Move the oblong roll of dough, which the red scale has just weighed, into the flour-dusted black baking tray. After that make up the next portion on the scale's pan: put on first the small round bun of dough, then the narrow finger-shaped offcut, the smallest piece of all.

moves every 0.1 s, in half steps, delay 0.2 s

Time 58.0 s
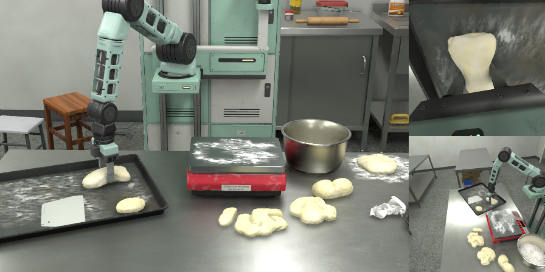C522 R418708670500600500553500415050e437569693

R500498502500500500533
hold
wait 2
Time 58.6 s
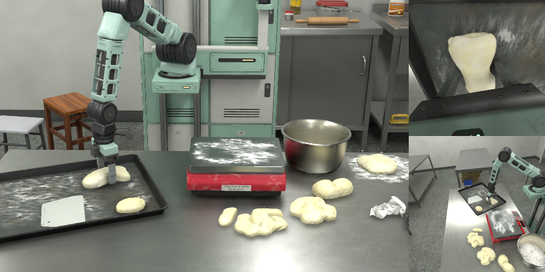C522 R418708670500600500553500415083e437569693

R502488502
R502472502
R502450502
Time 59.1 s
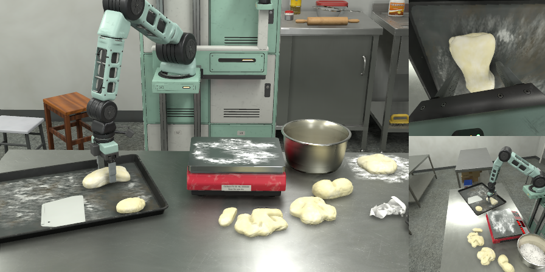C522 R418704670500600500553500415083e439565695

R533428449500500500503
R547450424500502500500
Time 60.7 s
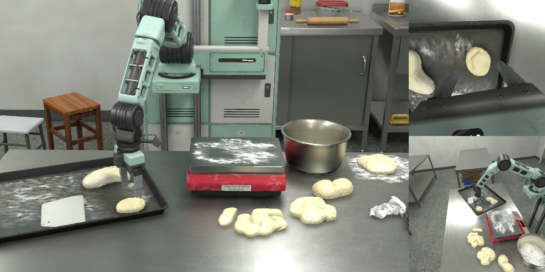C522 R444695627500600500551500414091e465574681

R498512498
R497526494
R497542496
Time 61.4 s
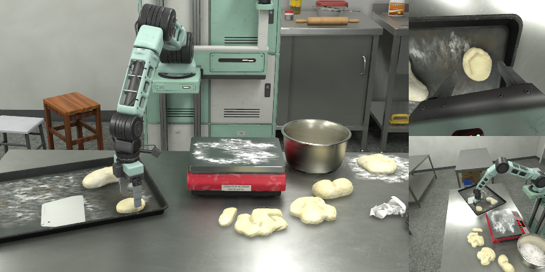C522 R443705626500600500551500414091e464580678

R502518502
hold
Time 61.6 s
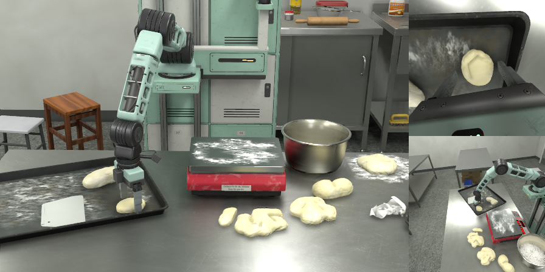C522 R443709626500600500551500414091e463584677

hold
R500498500
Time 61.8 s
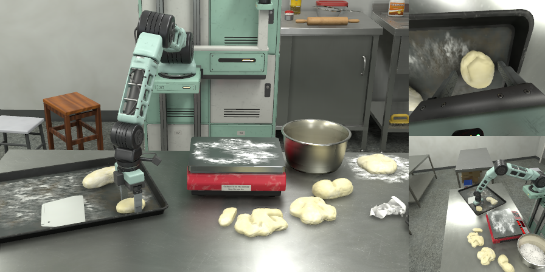C522 R443710626500600500550500414091e463585676

R500498500500500500460
R500498500500500500460
R502498502500500500460
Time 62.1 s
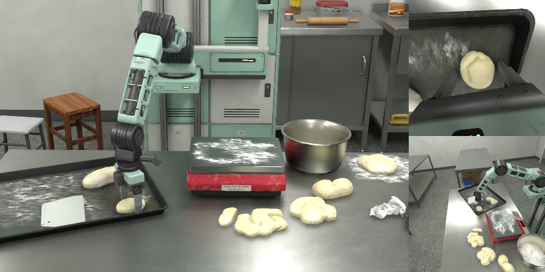C522 R443710626500600500550500414091e463586676

hold
hold
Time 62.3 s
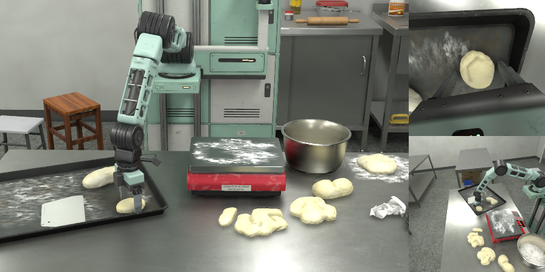C522 R443710626500600500550500414091e463586676

R500498502500500500466
hold
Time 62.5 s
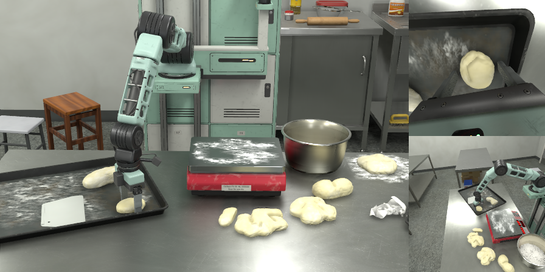C522 R443710626500600500550500414062e463586676

hold
hold
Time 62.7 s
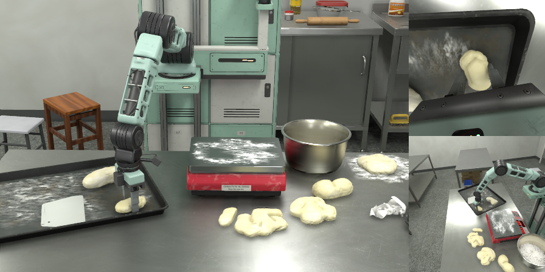C522 R443710626500600500550500414045e463586676

hold
R502486500498498500500
R502474500
R502460500
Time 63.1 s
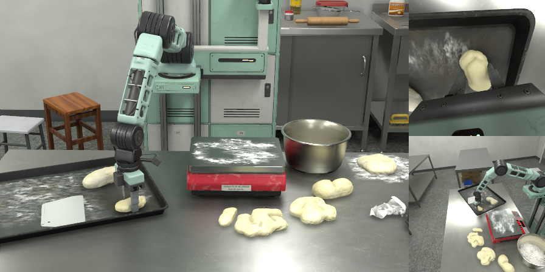C522 R443710626500600500550500414044e463585677

R502454502
R502458502
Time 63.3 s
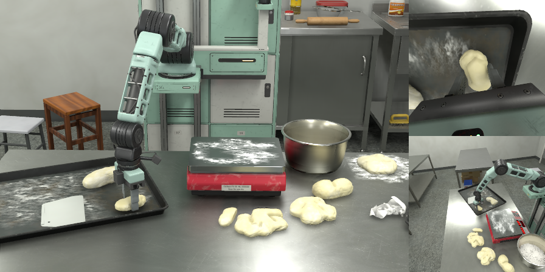C522 R443707626500600499551499414044e463582678

R503468504
R500482502
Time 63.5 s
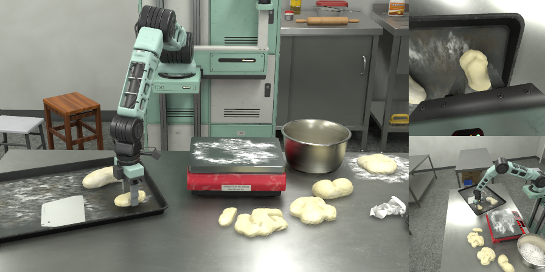C522 R443703625500600499551499414044e464579679

hold
hold
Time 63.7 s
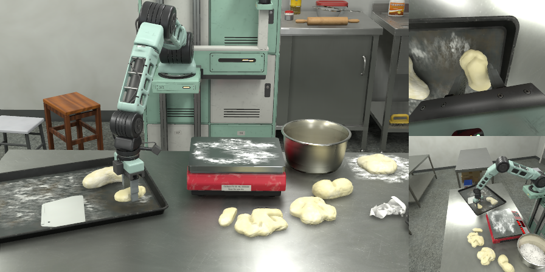C522 R443700626500600499551499414044e464578680

hold
R507484507502498500500
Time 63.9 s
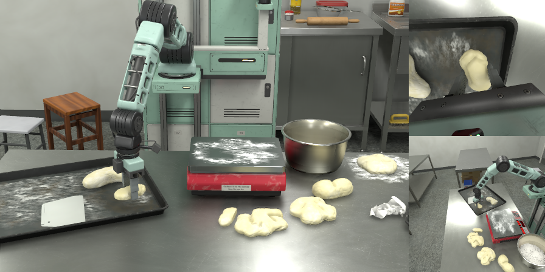C522 R443700626500600499551499414044e464578680

R517470513
R530454521500496500500
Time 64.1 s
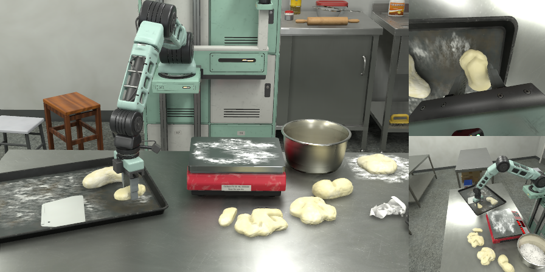C522 R443699626500600500551500414044e464577680

R542446531500494500500
R556434538500492500500
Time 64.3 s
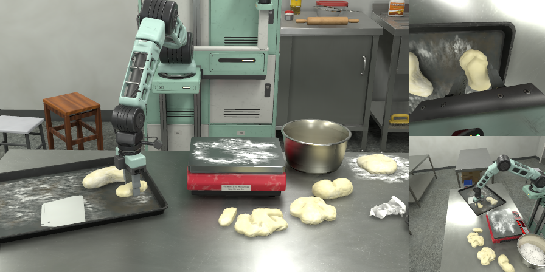C522 R446695628500600500552500415044e466573682

R568428546500490500500
R577428551500488500500
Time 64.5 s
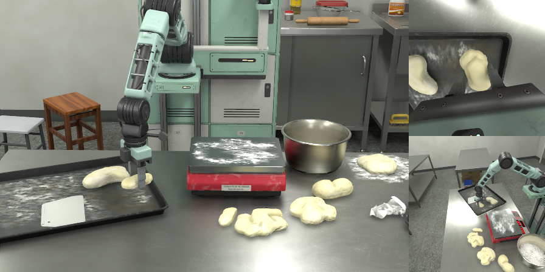C522 R450691630500600500554500416044e468570684

R582432556502486500500
R588438557502486502500
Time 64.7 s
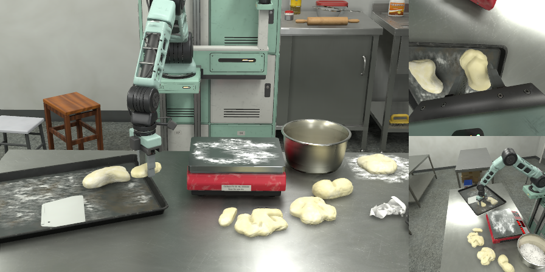C522 R459682636500600500558499419044e474559691

R588446557500486502500
R595454560500486500500
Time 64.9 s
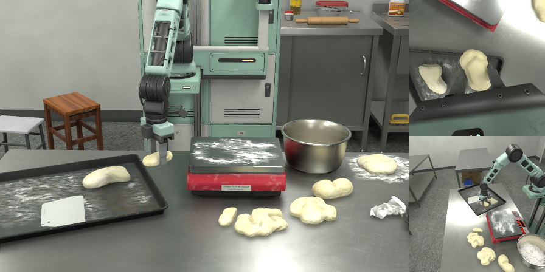C522 R468676642500600500562500422044e479553697

R595462561500486500500
R599474561502486500500
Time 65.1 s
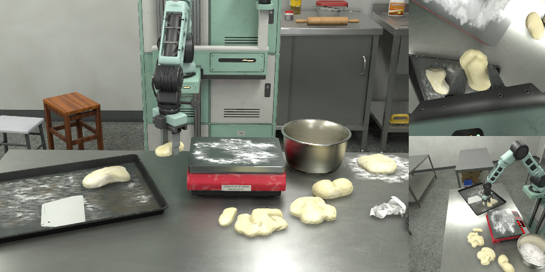C522 R475672646499600500565500424044e482550700

R599486561502488500500
R597504559500490500500
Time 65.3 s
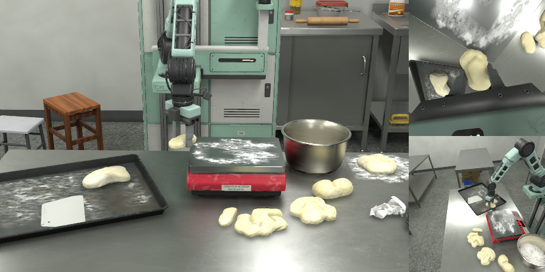C522 R485668652499600500569500428044e486546706

R594518556500490500500
R580532548
